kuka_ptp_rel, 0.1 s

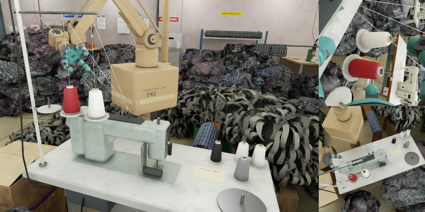R joints 91 42 142 59 105 -46, 203 -500 1284, 83 25 -49, 51 -68 52, 97, tips 0 -60 120, 51 29 120, -51 29 120. Torso joints 390. Camera 1302 -861 1458, -75 58 -33, 60 80 3

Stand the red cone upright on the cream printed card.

PTP_REL {A1 -1.29, A2 2.08, A3 -1.35, A4 -3.20, A5 -1.18, A6 -2.40}
GRIP(104.1)
